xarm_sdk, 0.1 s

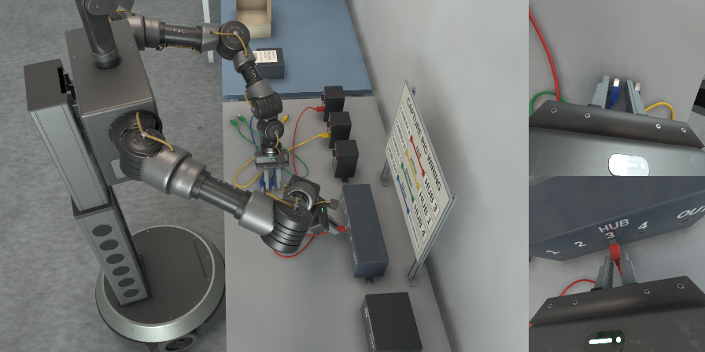R 576 -369 827, 60 -21 -77, -33 -94 0, 15. L 461 -122 801, -10 -42 -90, -97 23 0, 28. Base. Camera 68 -1086 2139, 22 59 -78, 94 -35 0
right.set_servo_cartesian([575.6, -368.7, 826.9, 179.9, -39.6, -19.3])
right.set_gripper_position(114)
left.set_servo_cartesian([461.3, -121.8, 800.6, 179.9, -25.6, -103.5])
left.set_gripper_position(215)
base.move(0.0, 0.0, 0.0)

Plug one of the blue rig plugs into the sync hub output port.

right.set_servo_cartesian([577.8, -369.4, 826.6, 179.9, -39.9, -19.3])
right.set_gripper_position(0)
left.set_servo_cartesian([461.4, -121.8, 800.6, 179.9, -25.6, -103.5])
left.set_gripper_position(0)
base.move(0.1, 0.0, 0.0)
